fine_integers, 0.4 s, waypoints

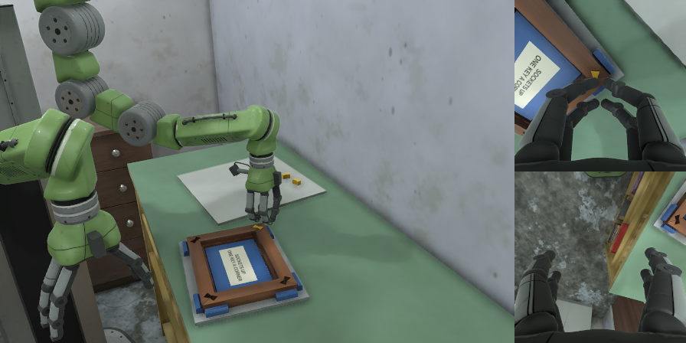R 633 -65 205, 0 0 -100, 0 100 0, 126, tips 18 -74 147, 18 74 147, -18 74 147, -18 -74 147. L 472 433 63, 0 0 -100, -32 95 0, 4, tips 19 10 145, 18 -9 145, -18 -8 145, -18 9 145. Base. Camera 1203 -241 653, -68 61 -42, 69 73 -5
63280,-6510,20514,6,-31394,21,12610,1842,-7382,14668,1842,7364,14674,-1842,7364,14674,-1842,-7364,14674,47172,43292,6303,-5118,30993,-34,355,1871,1025,14532,1842,-930,14479,-1842,-841,14508,-1842,915,14527,0,0,0

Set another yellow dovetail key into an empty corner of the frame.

63197,-6497,20485,-1,-31382,25,12610,1842,-7381,14669,1842,7362,14675,-1842,7362,14675,-1842,-7362,14675,39070,56362,7849,-10325,29674,-46,1877,1873,1681,14661,1842,-1771,14672,-1842,-1752,14682,-1842,1777,14687,-19,-9,0
